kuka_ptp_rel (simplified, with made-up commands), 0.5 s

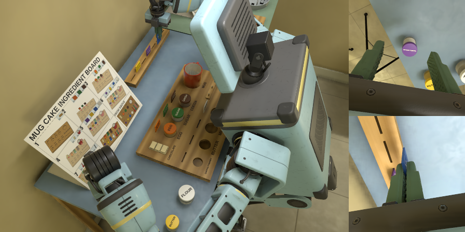R joints 132 42 -87 70 -87 100 -62, 623 -334 109, 1 0 -100, -100 -1 -1, 2. L joints 131 80 -74 111 100 -112 -3, 413 447 146, 0 0 -100, -59 -81 0, 64. Torso joints 321. Base. Camera 143 640 941, 22 -54 -81, -93 -37 -1

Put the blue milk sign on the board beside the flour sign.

R: PTP_REL {A1 -0.10, A2 -0.44, A3 2.71, A4 21.02, A5 3.68, A6 0.39, A7 22.47}
R: GRIP(0.3)
